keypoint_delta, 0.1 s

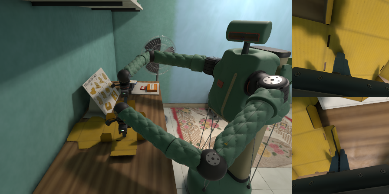R -145 578 1069, 0 100 2, -6 -2 100, 2. L -133 673 834, -1 98 20, -5 -20 98, 0. Base. Camera 689, 0 44 90, 100 0 0

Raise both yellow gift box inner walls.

R500490492500499459497500535 L499467498499492537503507462 B500500500
